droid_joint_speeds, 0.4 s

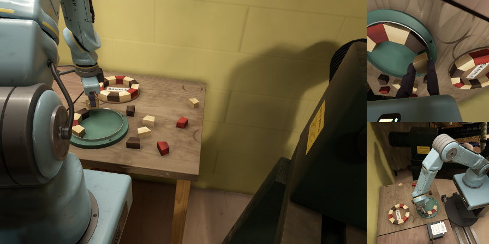R joints -13 49 1 109 -10 25 71, 534 121 68, 0 0 -100, 86 50 0, 24. Torso joints 480. Camera -157 -213 513, 81 4 -58, 11 -99 8

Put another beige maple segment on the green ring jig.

[-0.01, 0.08, -0.01, -0.02, 0.02, -0.07, 0.02, 0.99, 0.000]
